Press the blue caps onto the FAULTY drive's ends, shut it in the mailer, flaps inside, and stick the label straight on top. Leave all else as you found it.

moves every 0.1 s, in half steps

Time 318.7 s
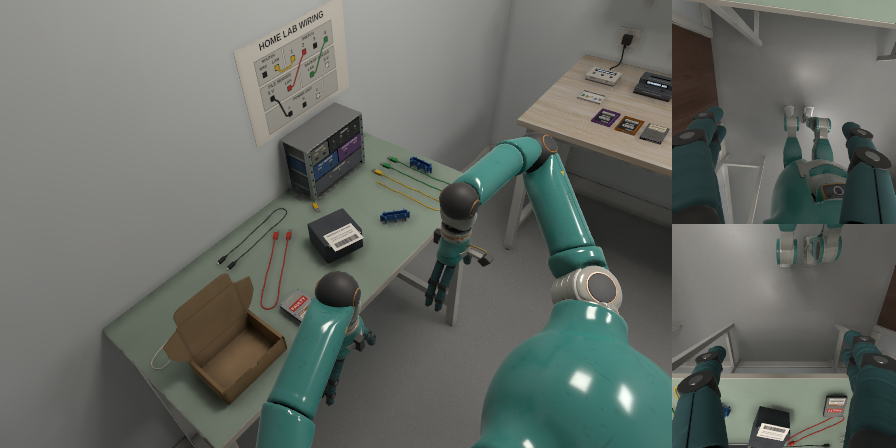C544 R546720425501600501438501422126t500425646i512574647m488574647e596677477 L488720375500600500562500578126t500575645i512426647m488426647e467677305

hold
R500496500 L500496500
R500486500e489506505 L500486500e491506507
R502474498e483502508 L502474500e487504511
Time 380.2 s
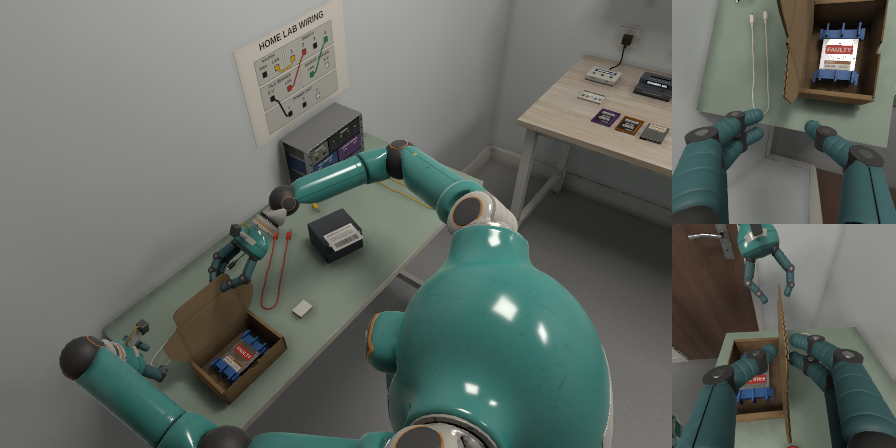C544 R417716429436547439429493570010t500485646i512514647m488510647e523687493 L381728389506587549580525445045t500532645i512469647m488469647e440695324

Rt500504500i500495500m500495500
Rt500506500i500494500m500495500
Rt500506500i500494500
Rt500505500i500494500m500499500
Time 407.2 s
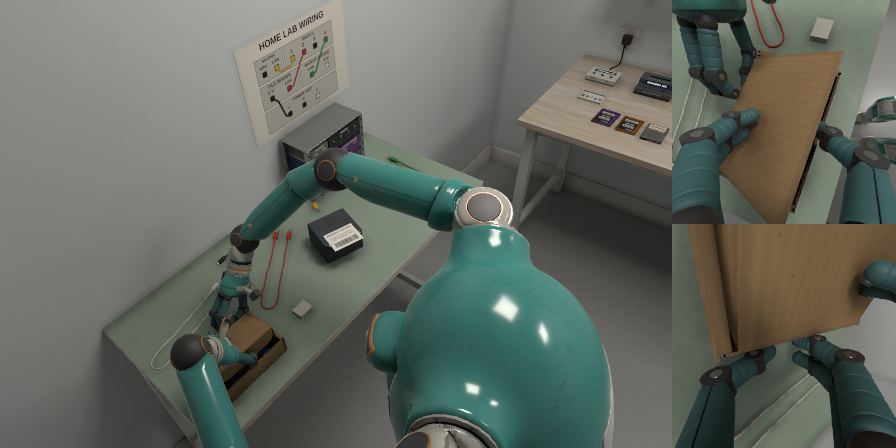C544 R408758429469580448449440439017t500483645i512516647m488516647e486667462 L422745404509584554591515461063t500539646i512465646m488453645e451721311

Lm500508501
Lt500497499i500499500m500507501
R499490506t500493500i500507499m500506499 Li500498500m500506501
R500466520t500485500i500518499m500515499 L500516496493498491500t500503500i500493500m500502501
R502436522494500503500i500520499m500514500e525466533 L502516496491498487500t500509500i500487500m500497501
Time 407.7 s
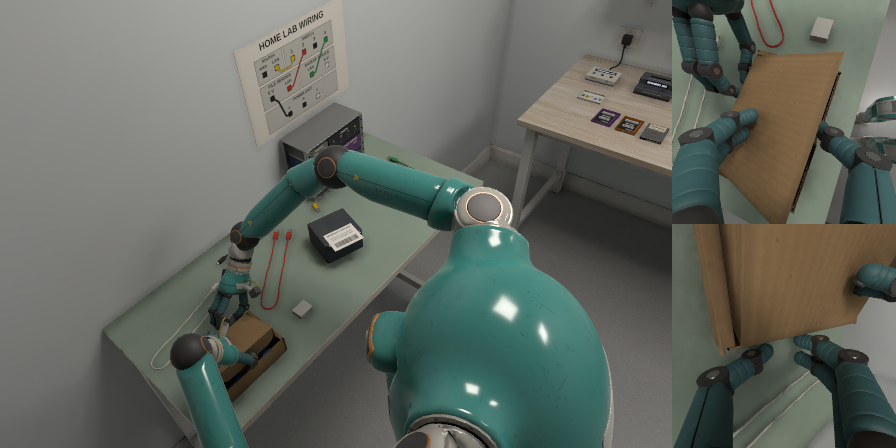C544 R409755430469580448449440438028t500477645i512522646m488521646e486664463 L422745404510584553591514461066t500541645i512463646m488453645e451721311

R510414503479500512500i500512500e546470557 L502516496491498487500t500512500i500485500m500495501
R518408478462500520500i500503500 L502514498489498487500t500510500
R522404458451506525500i500498500 L504514498489498487500m500496501
R527410453445516524500 L504516496490498485500t500502500
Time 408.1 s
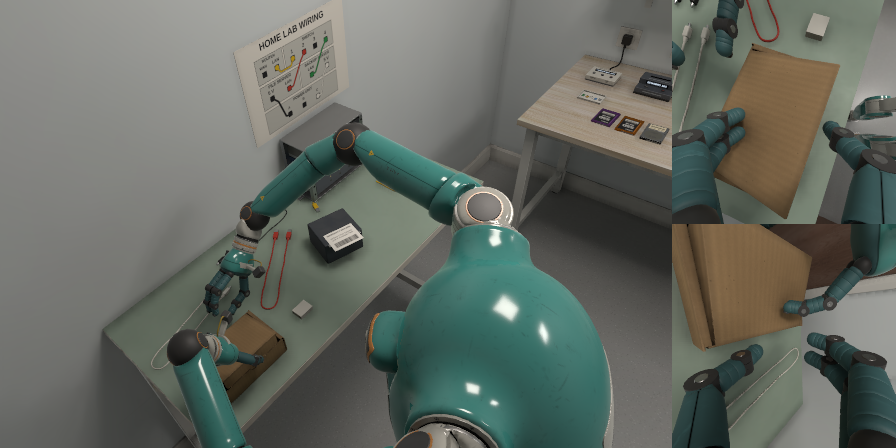C544 R412736426459560432457421456047t500468645i512533646m488531647e498661477 L423747403515586549592506461088t500554646i512449646m488448646e451719313

R530404461443526522500 L504512496491500487500
R530404479448532517500 L504510496491500489500m500500501
R530410497455536511500 L506512497491500489500
R529418513459540506500 L504512496493500491500
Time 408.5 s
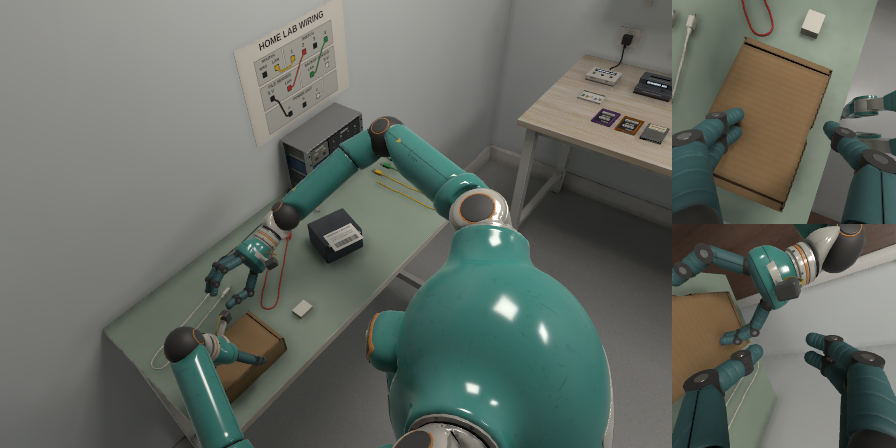C544 R418714421437527427463407498047t500468645i512532646m488531647e518669492 L424748403521587544592498461090t500553646i512449646m488443646e450718316

R529434533466540500500 L502510498495500493500m500505501
R531448547472538495500 L502510498m500506501
R534456560477538492500 L502508498m500507501
R544464583479544488500 L502498498m500508501
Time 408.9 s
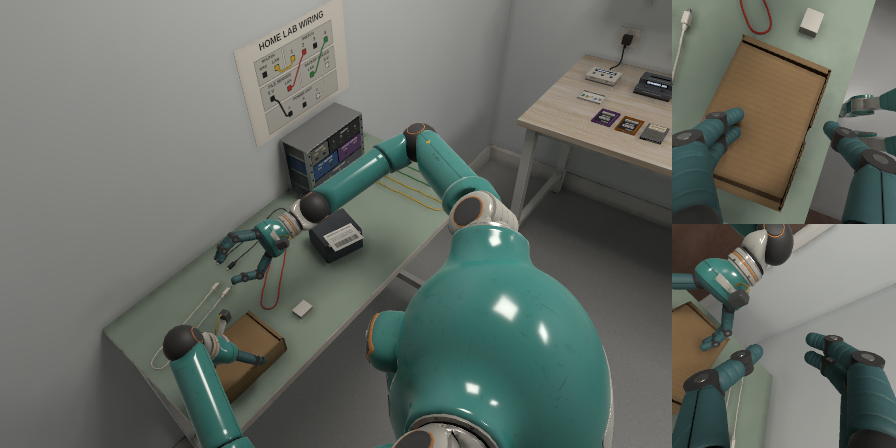C544 R425702430418516445464411528047t500468645i512532646m488531647e538681498 L424747403522588543592497461090t500553646i512449646m488443646e450717316

R557478607484546484500 L502484498m500509501
R568498616490544483500 L502460500498500496500m500508501
R573516608496538481500 L498446496m500501500
R576534598500532480500 L484462478504498500500m500498500
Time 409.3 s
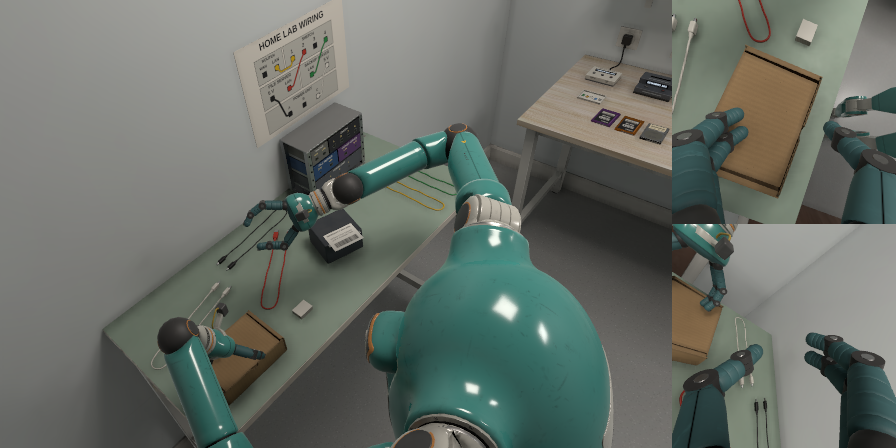C544 R439701454407524471465419546047t500468645i512532646m488531647e562683500 L424740402523588542592495461086t500553646i512449646m488451647e448714317

R575542588504528480500 L472486461508496501500m500497499
R571544572508522481500 L462496444512496503500
R566546559510518483500 L454496437515496506500
R567552553510518481500 L451496431519494506500m500499500
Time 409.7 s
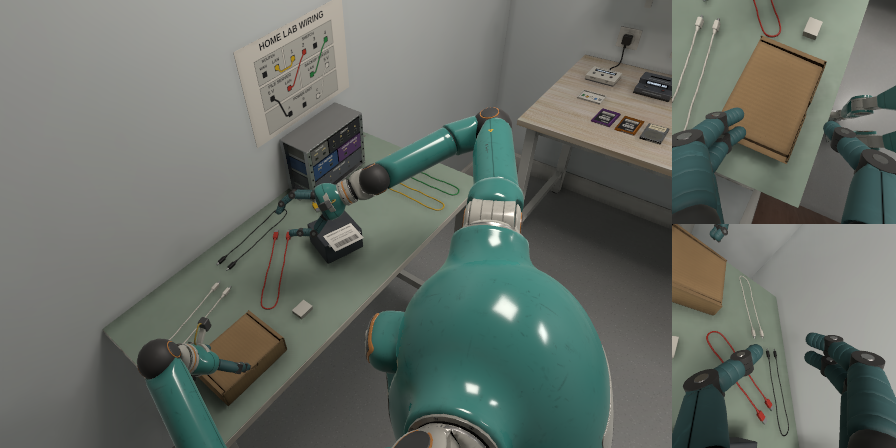C544 R455710470408538489462421548047t500468645i512532646m488531647e578673498 L416737391519584550593500463088t500553646i512449646m488449646e448715307

R575570554512518477500 L444496420523492508500
R573580550515516475500 L439494411525492511500
R555574534512512483500 L439494411523492508500
R528556517e519526496 L444494420519492506500
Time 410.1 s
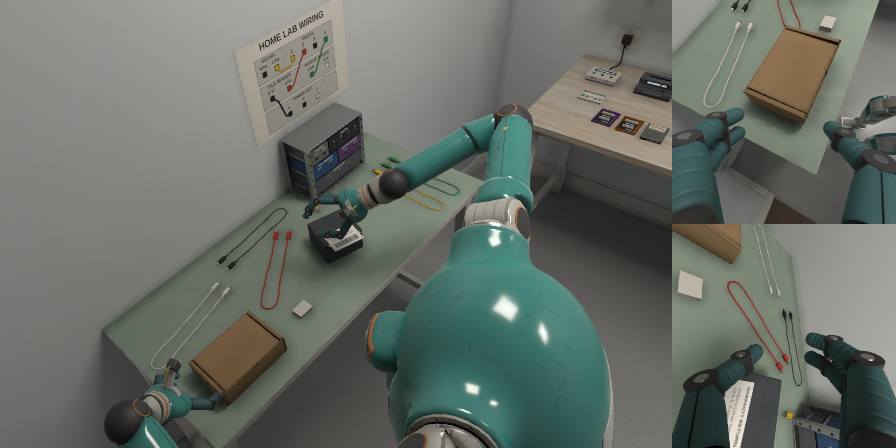C544 R469726480414552503455423546047t500468645i512532646m488531647e588671495 L404736374511575565595513470088t500553646i512449646m488448647e452719291

R509530507e506518499 L456498439514494505500
L470500459510496503500
R500500500 L484496480
hold
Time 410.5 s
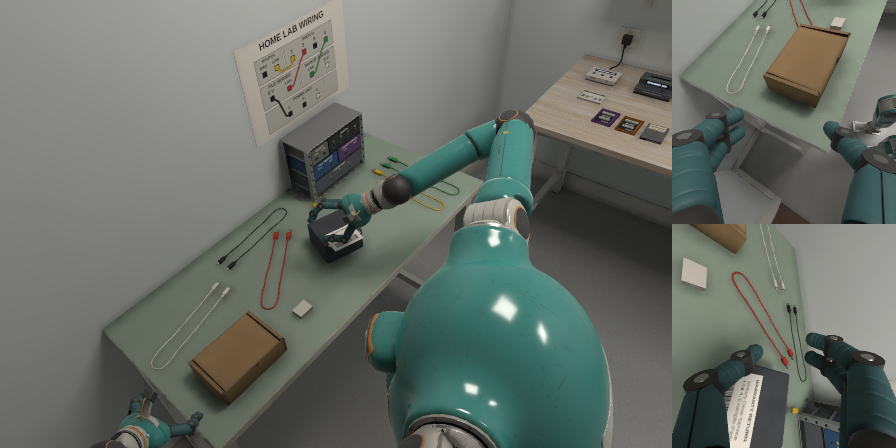C544 R470729481414552503455423546047t500468645i512532646m488531647e589674495 L397735364507570571595517474088t500553646i512449646m488448647e453719286

hold
hold
hold
B500500498
B498503488
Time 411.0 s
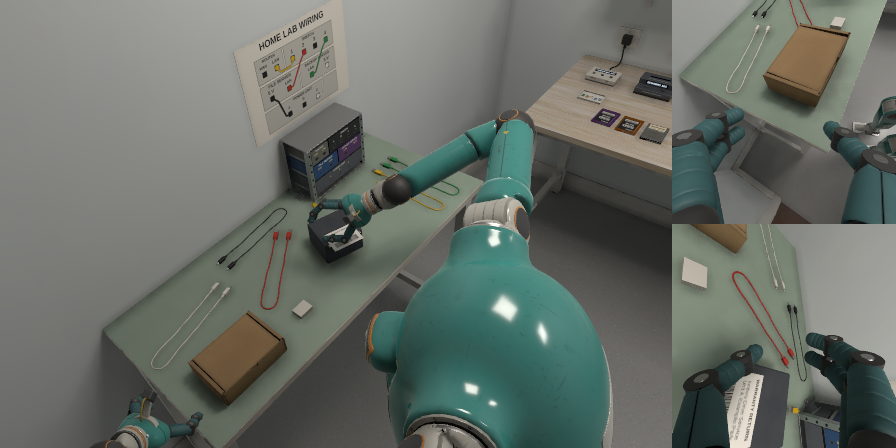C544 R470729481415552503455423546047t500468645i512532646m488531647e589674495 L397735364507570571595517474088t500553646i512449646m488448647e453719286

B495509471
B491514454
B489517444
B489518442
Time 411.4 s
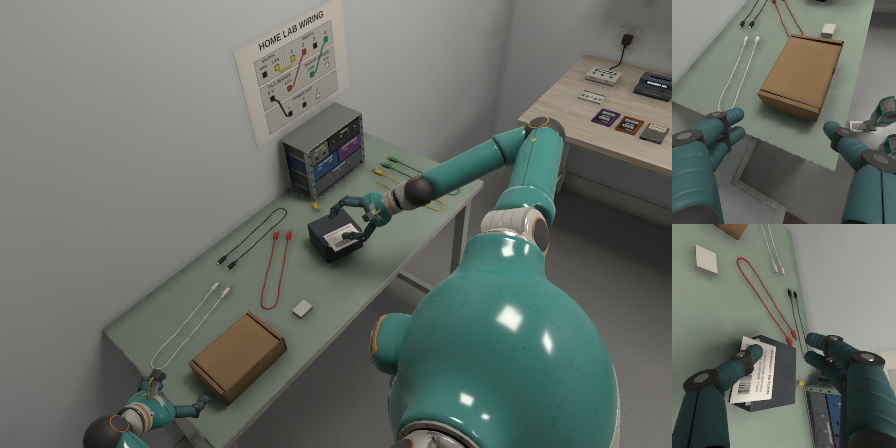C544 R487729483416552514461423551047t500468645i512532646m488531647e606674483 L399735376516570570591517463088t500553646i512449646m488448647e446719292

B491517447
B493512460
B497506479
hold
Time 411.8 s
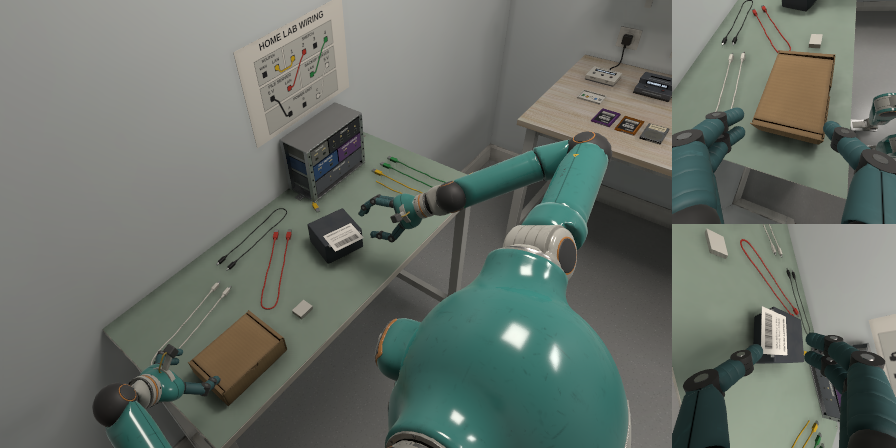C544 R503729483418552524468423555047t500468645i512532646m488531647e622674468 L403735387524570567586517452088t500553646i512449646m488448647e439719298

hold
hold
hold
hold
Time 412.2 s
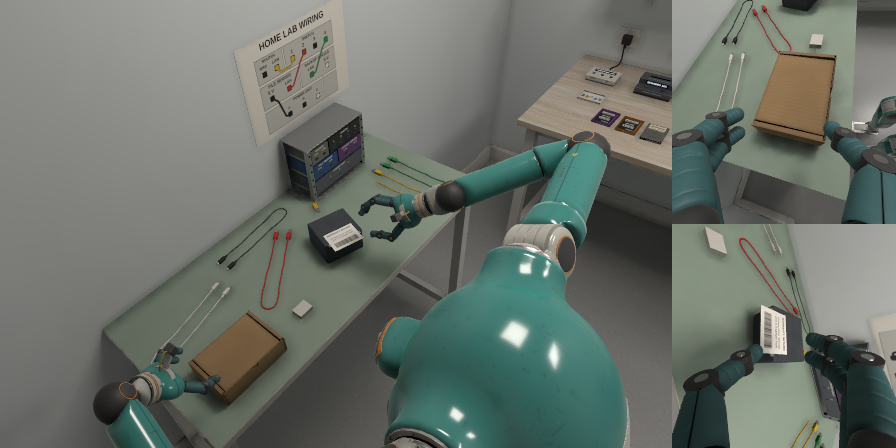C544 R503729483418552524467423555047t500468645i512532646m488531647e621674468 L403735388524570567586517452088t500553646i512449646m488448647e439719298

hold
hold
R498534500t500505500i500496500m500495500 Lt500495500i500506500m500505500
R496568500 Lt500488500i500513500m500512500
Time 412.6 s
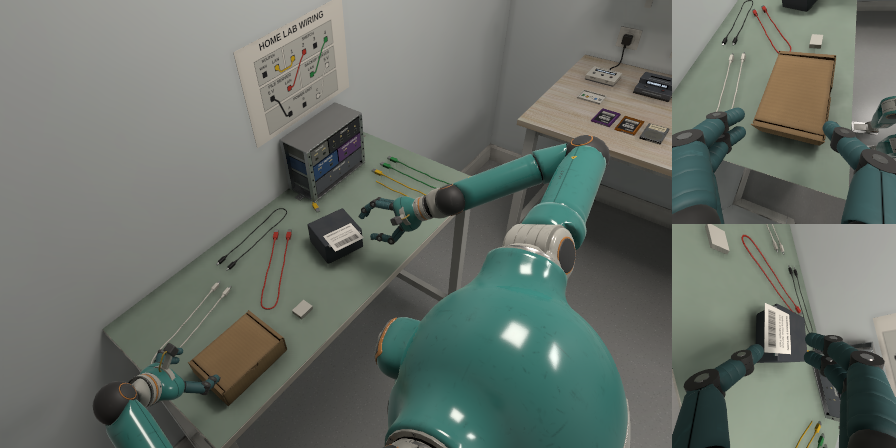C544 R502734483418552524467423555043t500470645i512530646m488529647e621676468 L403735387524570567586517452084t500551646i512451646m488450647e439719298

R494580499i500496500m500495500 Lt500488500m500512500
R492572499t500505500i500496500m500495500 Li500512500m500512500
R483548508t500505500i500496500m500495500 Lt500495500i500512500m500512500
R472522519i500496500m500495500 Lt500497500i500512500m500512500
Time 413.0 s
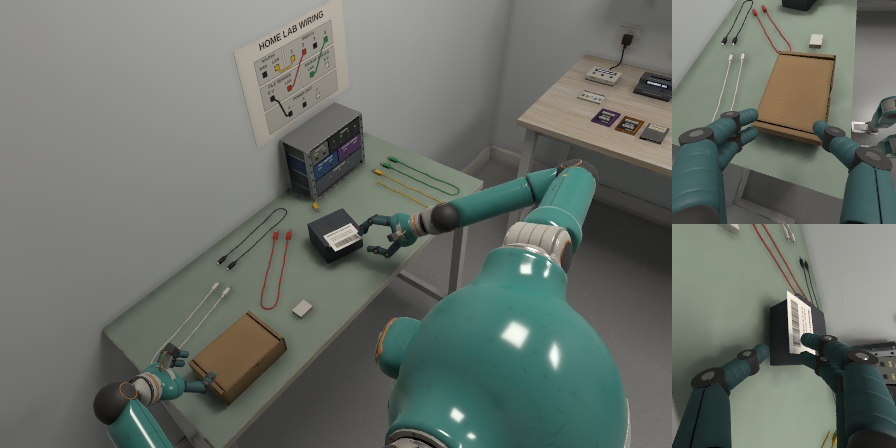C544 R499747485418552524468423555032t500476645i512526646m488523647e619692468 L403735388524570567586517452058t500541646i512466646m488465647e439719298

R469508525t500505500i500496500m500495500 Lt500492500i500512500m500512500
R474504521t500504500i500496500m500495500 Lt500488500i500505500m500510500
R482500516t500504500i500496500m500495500 Lt500488500i500505500m500505500
R489498509t500504500i500496500m500495500 Lt500498500i500501500m500501500
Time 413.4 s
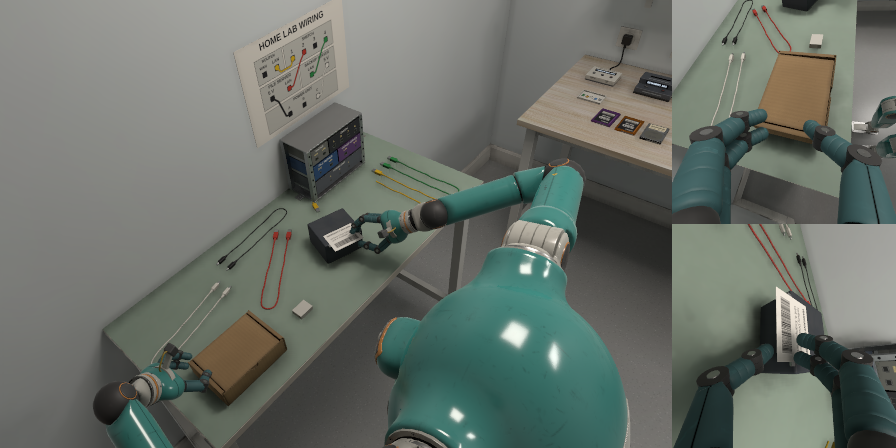C544 R494747489418552524468423555022t500480645i512521646m488518647e614693471 L403735388524570567586517452037t500529646i512474646m488475647e439719298

R493498505t500504500i500496500m500495500 Lt500495498i500508499m500506499
Rt500504500i500496500m500495500 Lt500496500i500502500m500502500
R500498502t500504500i500496500m500495500 Lt500492498i500504499m500505499
R500496500t500504500i500496500m500497499 Lt500485496i500509497m500510497
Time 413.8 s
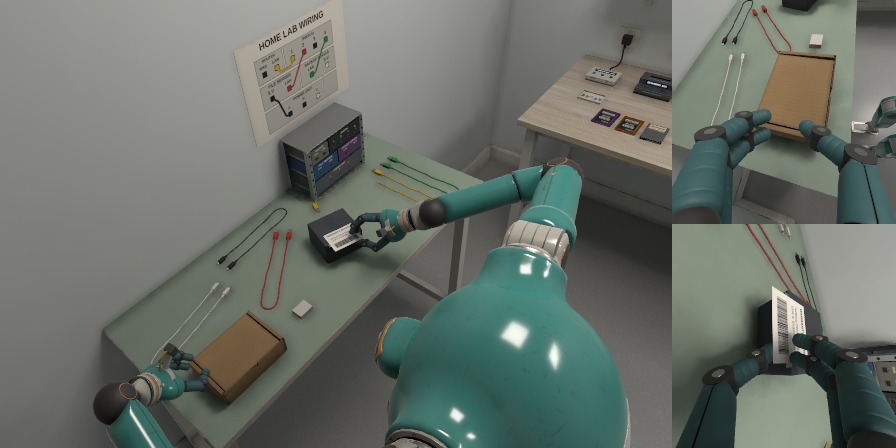C544 R494747489418552524467423555013t500485645i512517646m488513647e613693471 L403735388524570567586517452028t500524645i512479646m488479646e439719298

Rt500504500i500496500m500500499 Lt500499500i500501500m500501500
R500496500t500504500i500496500 Li500497501m500497501
Rt500504500i500496500
Rt500504500i500496500
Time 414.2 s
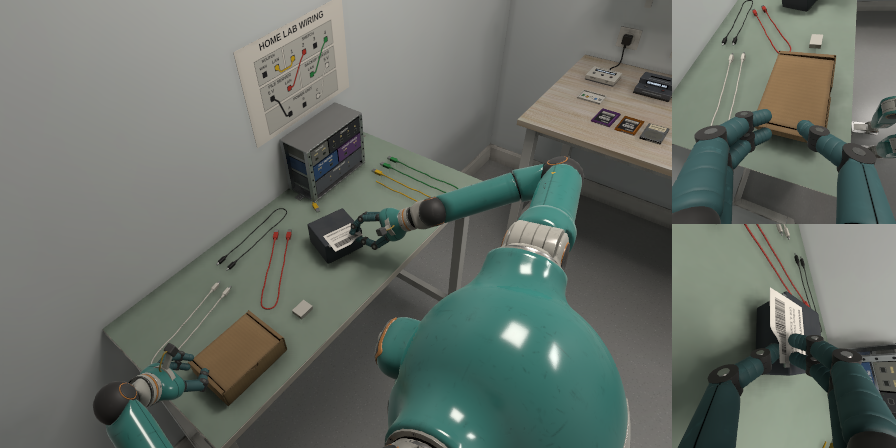C544 R494746489418552524467423555006t500490645i512512646m488513646e613692472 L403735388524570567586517452028t500524645i512478646m488478646e439719298

Rt500504500i500496500 Lt500501501
R498500500500502498500t500504500i500496500
R496496498507502487500i500496500m500501500
R494492497515500475500t500502500i500496500
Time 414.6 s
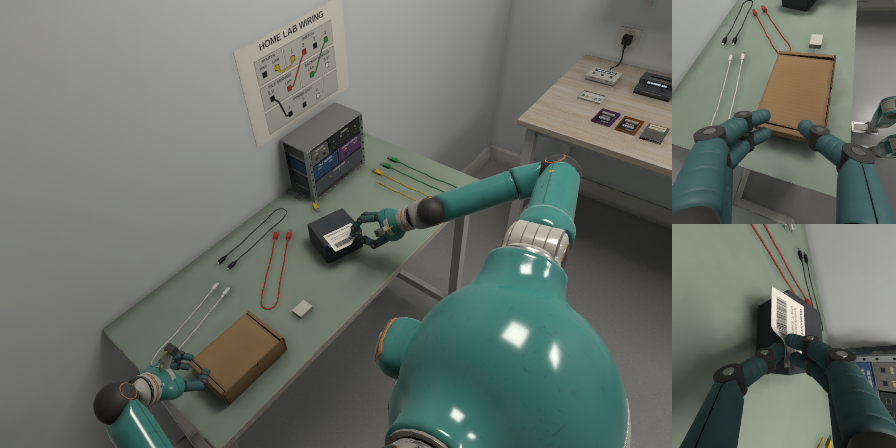C544 R493746489422556527463423553001t500493645i512509647m488514646e611691472 L403735388524570567586517452030t500524646i512477646m488478646e439719298

R490486497517498468500t500507497i500495498m500495499
R490482497517500468500t500514492i500489495m500489496
R490478495517500472500t500520487i500484491m500484493
R489472493515500475500i500485492m500487494
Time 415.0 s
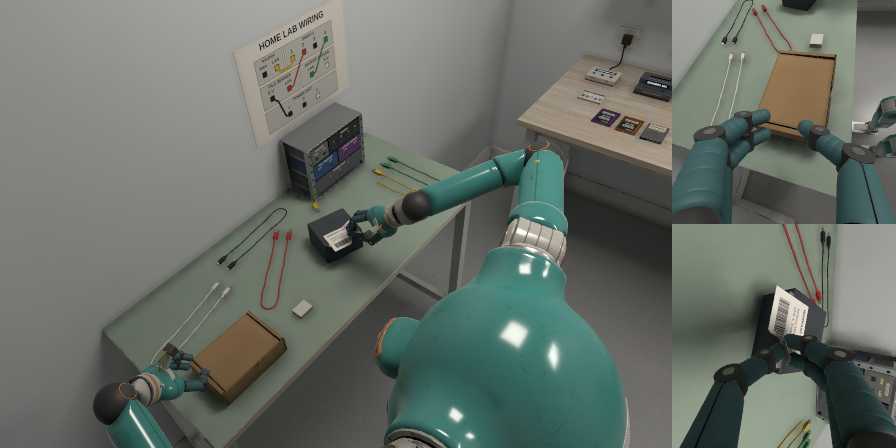C544 R492743489436569534446428543000t500494645i512507646m488509645e603685478 L403735388524570567586517452030t500524646i512477646m488478646e439719298

R487464491510500483500t500522487i500485492m500487495
R483456486507500491500i500486493m500489495
R482452482502498500500
R482448482497498508500i500487494
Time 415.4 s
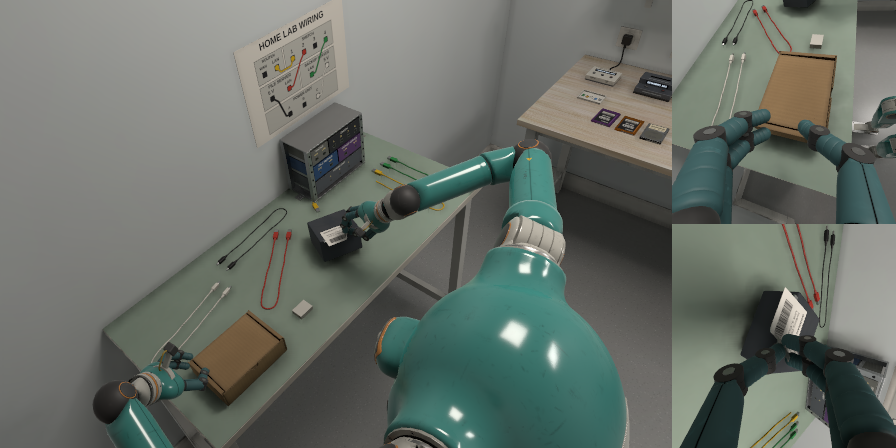C544 R489737487440572536441430541000t500494645i512506646m488508645e596685480 L403735388524570567586517452030t500524646i512477646m488478646e439719298

R485444486492500517500e508470501
R487442489489500525500t500522487m500489495
R493440491487500527500
R500456498486500523500
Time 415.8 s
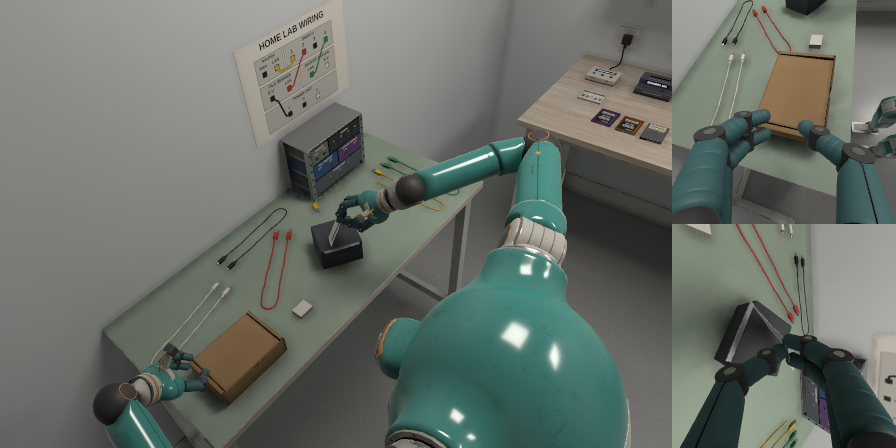C544 R486725485430564531453425547000t500496644i512506646m488509645e600678479 L403735387524570567586517452030t500524646i512477646m488478646e439719298

R500472502490500515500t500519489i500485493m500487495
hold
hold
L500498500
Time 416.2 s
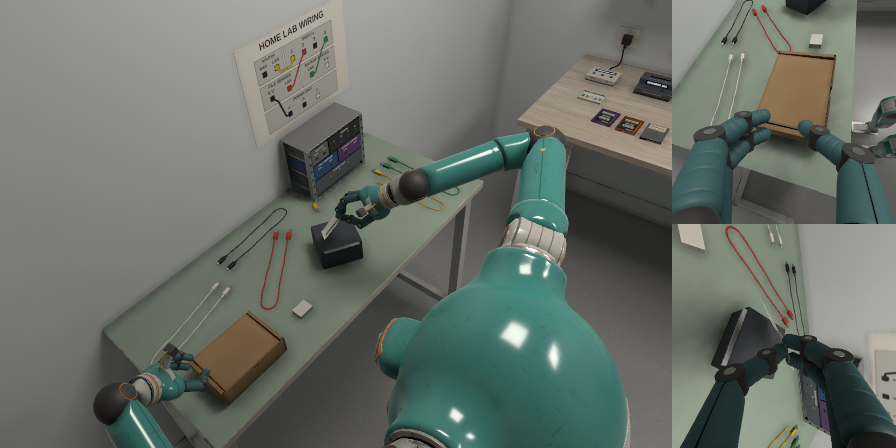C544 R486723485427562529456425549000t500496644i512506646m488509645e602675478 L403735388524570567586517452030t500524646i512477646m488478646e439719298

hold
hold
L500498500
hold
hold
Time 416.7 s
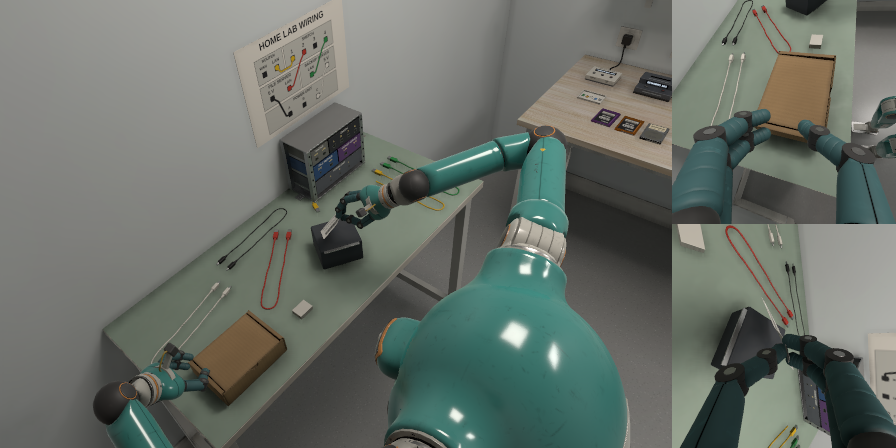C544 R486723485427562529456425549000t500496644i512506646m488509645e602675478 L403735388524570567586517452030t500524646i512477646m488478646e439719298

hold
R486486484500498500500
R469474467498496502500
R444482440496492502500
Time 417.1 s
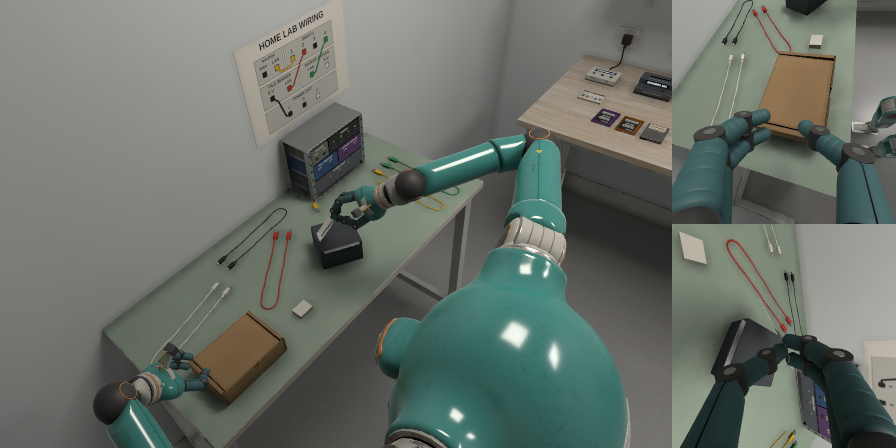C544 R482720480426561527456425549000t500496644i512506646m488509645e599677479 L403735388524570567586517452030t500524646i512477646m488478646e439719298

R424502416494490501500
R412512402494488503500e396590509
R412514402492486503500
R413514405492484503500
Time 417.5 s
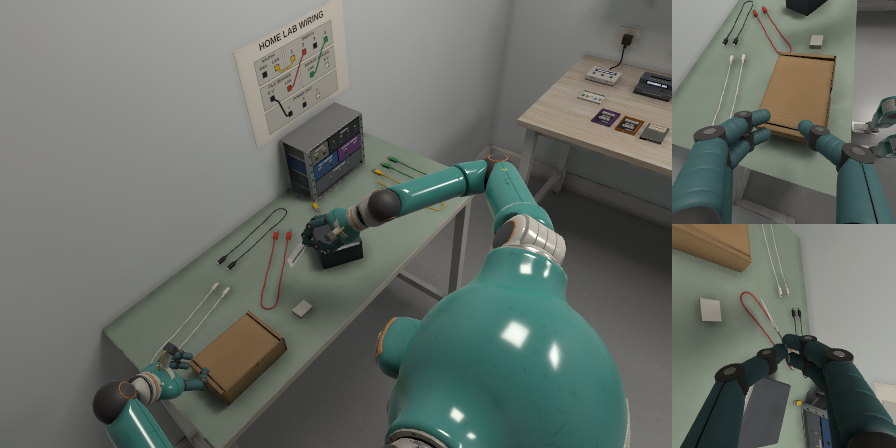C544 R463722459423561516452427548000t500496644i512506646m488509645e579695481 L403734388524570567586517452030t500524646i512477646m488478646e439719298

R414518403492484503500
R413516405491486505500
R413516405491486505500
R415516405491486505500e401536464
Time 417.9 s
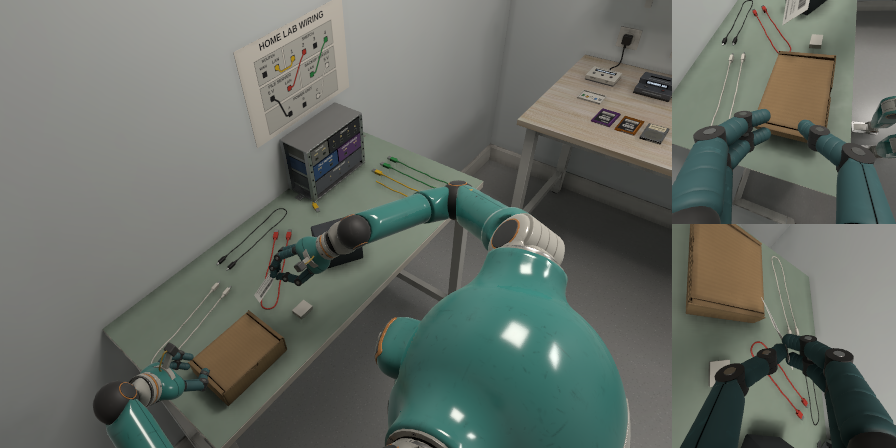C544 R444726438420559504449428548000t500496644i512506646m488509645e556708475 L403735388524570567586517452030t500524646i512477646m488478646e439719298

R415516405494486503500e406526458
R421516411494488503500e412524453
R428512420494490503500
R448518438496492502500
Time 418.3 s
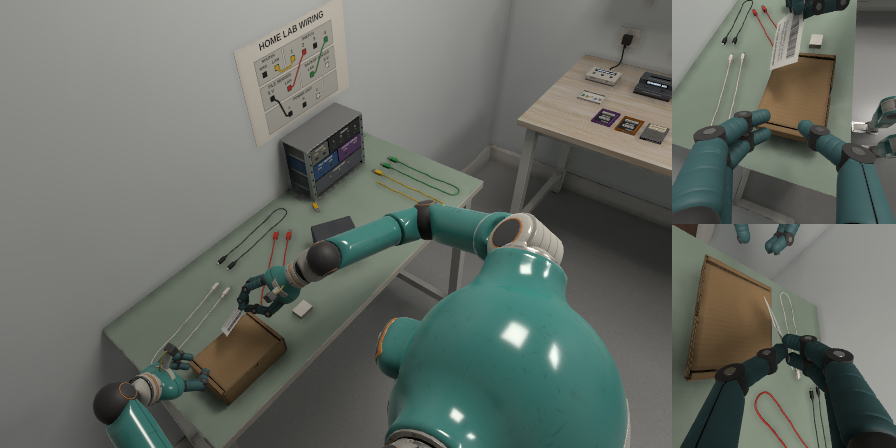C544 R428729420419558495447429546000t500496644i512506646m488509645e537713465 L403735388524570567586517452030t500524646i512477646m488478646e439719298

R464512460498494502500 L500498500
R484508480
hold
R500500500
hold
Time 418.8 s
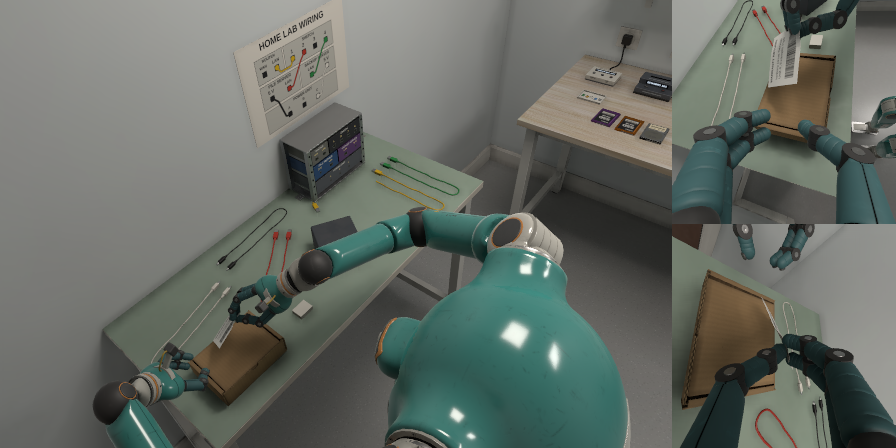C544 R425731416419558493446429546000t500496644i512506646m488509645e532714462 L403734388524570567586517452030t500524646i512477646m488478646e439719298

R500502500498500502500
R502510498489502505500 L502502504498500498500
R504520498481504510500 L503506508497500494500
R504528496472504513500 L505508513497500492500
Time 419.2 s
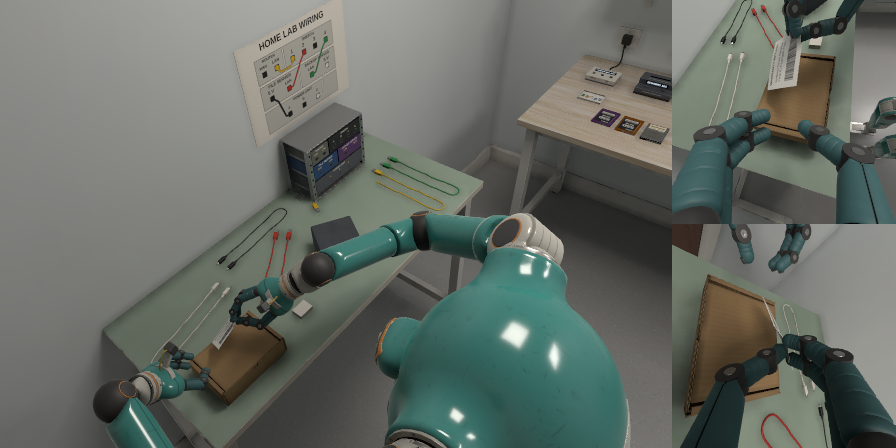C544 R425733415416554490449431552000t500496644i512506646m488509645e535718461 L404735388525570566586514452030t500524646i512477646m488478646e439719299

R505530494468504515500 L506506517495502489500
R505532494466504515500 L507506515495502489500
R504532496467504513500i500485492m500487493 L507508513495500489500
R505530494479502508500 L505508513493500489500
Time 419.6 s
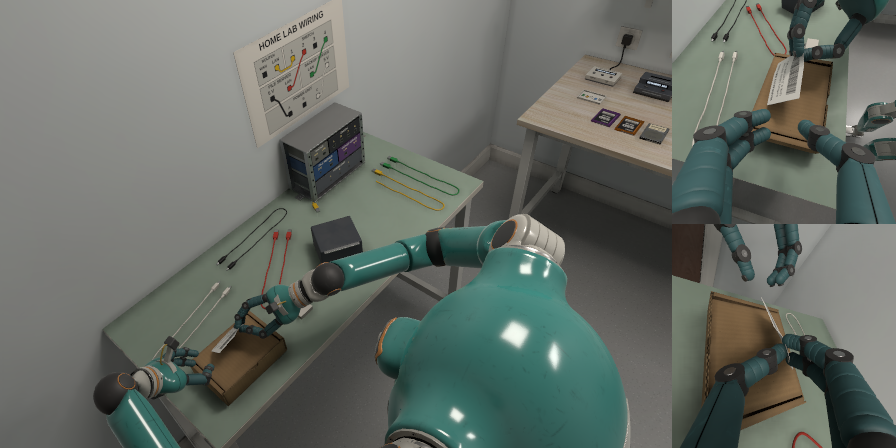C544 R426739414411542481458441569000t500496644i512506646m488509645e544729456 L405737391531570564587506451030t500524646i512477646m488478646e438717304

R504526496492500503500 L505506515493500489500
R505522494493500493500e502496504 L505506515493502489500
R509522493486500484500e493486511 L505508513493502489500
R507518493482500480500e491484511 L505506513495500489500
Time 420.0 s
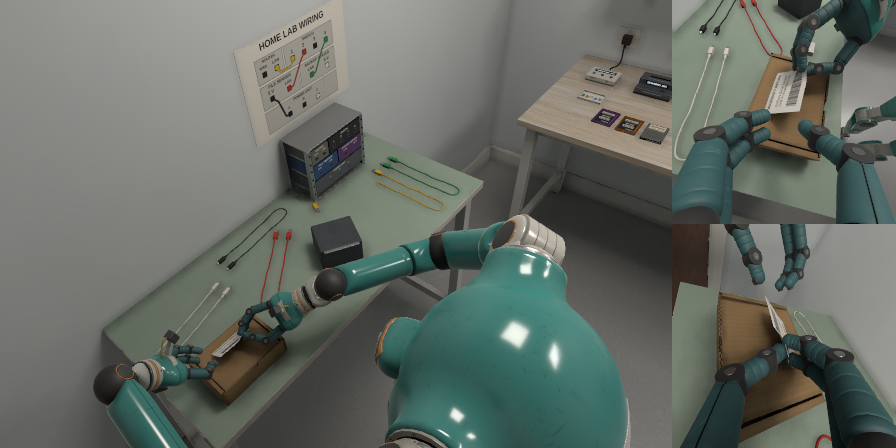C544 R427744413413543477456449574000t500496644i512506646m488509645e546730456 L406738394538571560586496450030t500524646i512477646m488478646e437715309

R507518493482498478500e489486509 L507510513493500489500
R505512494482498480500e487484509 L507508515493500489500
R504512498484500482500e489486509 L505508515495500491500
R502508498488500485500 L503506510497500494500
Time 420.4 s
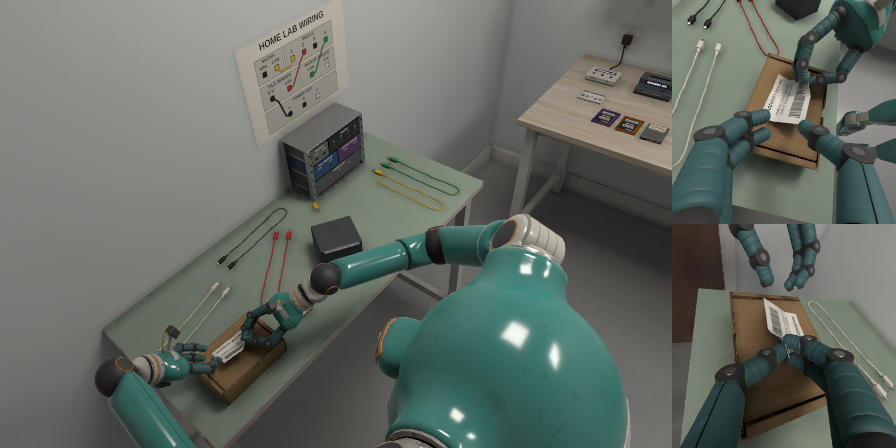C544 R428747411420552470449466579000t500496644i512506646m488510645e544727458 L408740397543570557586487450030t500524646i512477646m488478646e436713314

R502510498489500487500 L503504508496502496500
L502502504
R502510500
hold
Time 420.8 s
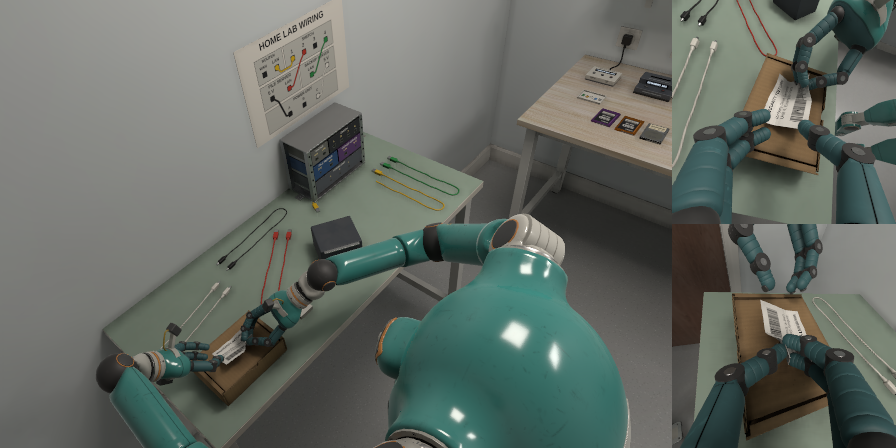C544 R428747411422554468448472581000t500496644i512507646m488510645e542725459 L408741398545570555585485450030t500524646i512477646m488478646e436712316

hold
hold
hold
R502506500508500505500
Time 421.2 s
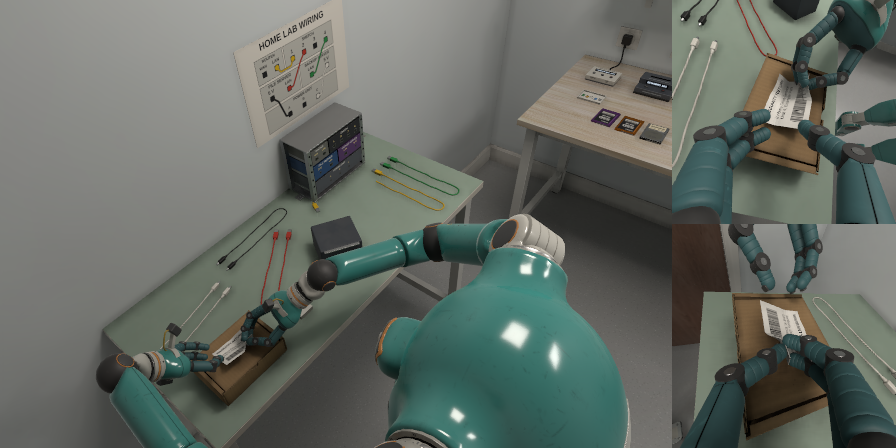C544 R428747411422554468448472580000t500496644i512507646m488510645e542726459 L408741398545570555585485450030t500524646i512477646m488478646e436712316

R502504500513498513500
R502504502509494511500
R500504504504492504500
R498502504502492500500
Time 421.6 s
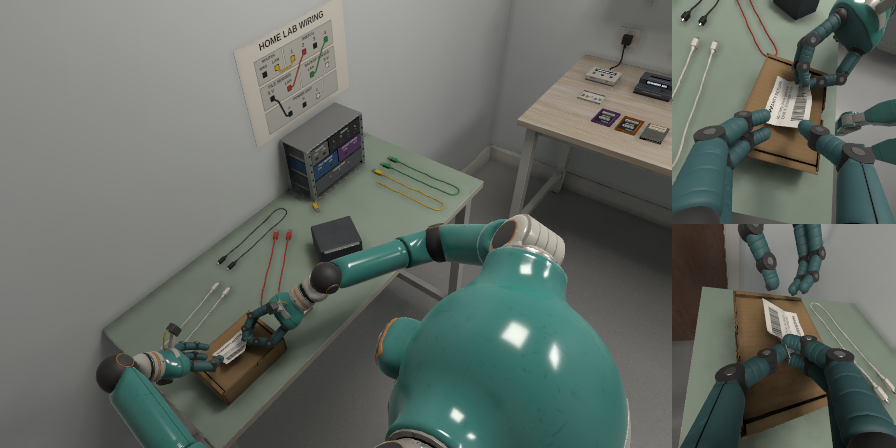C544 R429747411420550468447464577000t500496644i512507646m488510644e544726459 L408740398545570555585485450030t500524646i512477646m488478646e436712316

hold
R500504502
hold
hold
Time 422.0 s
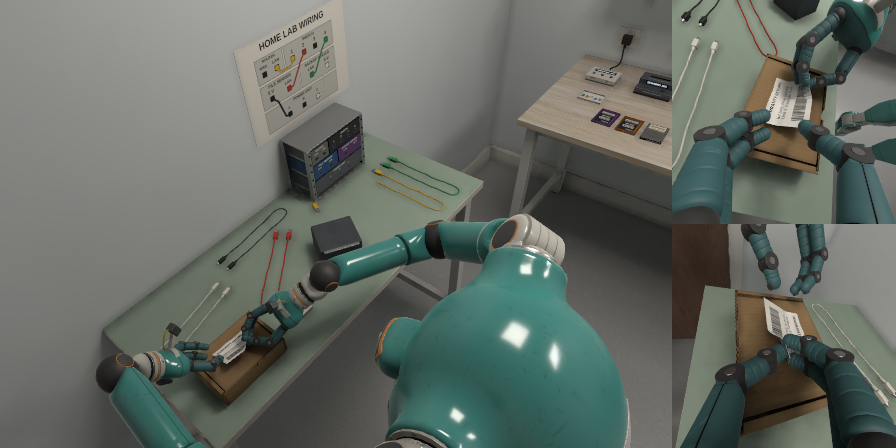C544 R429747412420551467445463575000t500496644i512507646m488510644e544725460 L408740398545570555585485450030t500524646i512477646m488478646e436712316

L507502507
L518506520500498498500
L525508529
L525510529
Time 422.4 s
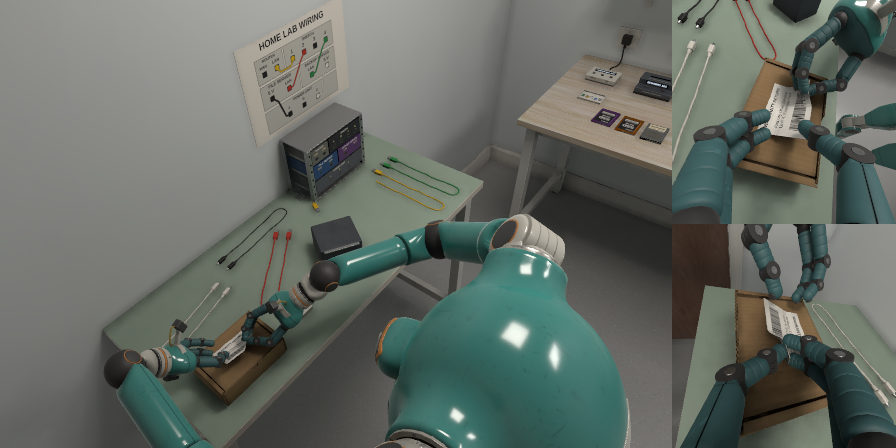C544 R429747412420551467445463575000t500496644i512507646m488510644e544725460 L411741402545570556585484450030t500524646i512477646m488478646e437714317

L518514520
L509516511
L504518502
L500520500
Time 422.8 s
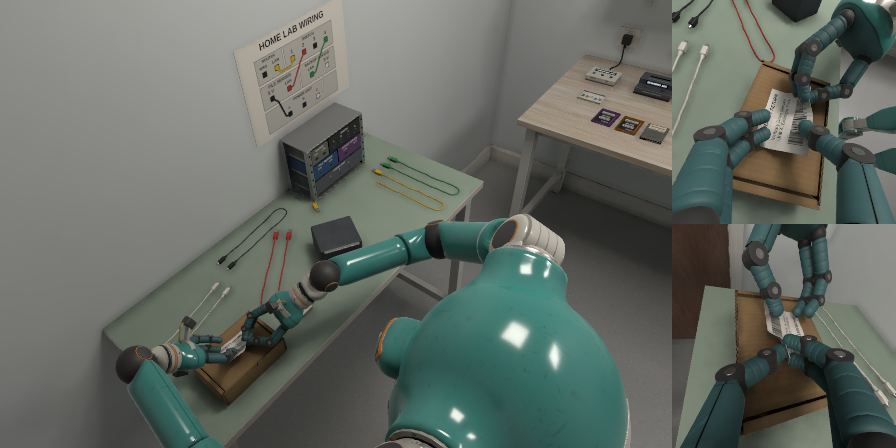C544 R429747412420551467445463575000t500496644i512507646m488510644e544725460 L414744404545569556585484450030t500524646i512477646m488478646e439716319

L498520500
L498516500
L500512500
L500510498498500500500m500498501
